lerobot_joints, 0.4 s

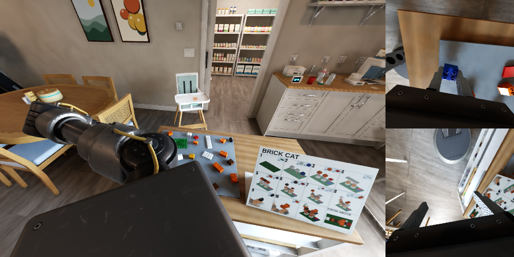R joints 126 22 -93 132 -74 32 -156, 364 -129 370, 0 0 -100, 0 100 0, 110. L joints 87 136 -131 129 -52 -23 34, 6 537 40, 0 0 -100, 64 77 0, 31. Torso joints 803. Base. Head 67 39. Camera 83 79 690, 30 72 -63, 92 -39 0
{"right_j1.pos": 126.2, "right_j2.pos": 22.3, "right_j3.pos": -92.7, "right_j4.pos": 132.5, "right_j5.pos": -74.1, "right_j6.pos": 32.0, "right_j7.pos": -156.0, "right_grip.pos": 100, "left_j1.pos": 86.6, "left_j2.pos": 135.8, "left_j3.pos": -131.0, "left_j4.pos": 128.5, "left_j5.pos": -52.2, "left_j6.pos": -23.3, "left_j7.pos": 33.9, "left_grip.pos": 28, "t1.pos": 803.0, "forward.pos": 0.0, "left.pos": 0.0, "turn_left.pos": 0.0, "pan.pos": 67.1, "tilt.pos": 38.9}

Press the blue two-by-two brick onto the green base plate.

{"right_j1.pos": 126.3, "right_j2.pos": 22.3, "right_j3.pos": -92.6, "right_j4.pos": 132.5, "right_j5.pos": -74.1, "right_j6.pos": 32.1, "right_j7.pos": -156.0, "right_grip.pos": 100, "left_j1.pos": 84.0, "left_j2.pos": 124.4, "left_j3.pos": -120.2, "left_j4.pos": 124.5, "left_j5.pos": -58.1, "left_j6.pos": -16.1, "left_j7.pos": 49.9, "left_grip.pos": 1, "t1.pos": 802.2, "forward.pos": 0.0, "left.pos": 0.0, "turn_left.pos": 0.0, "pan.pos": 67.1, "tilt.pos": 38.9}
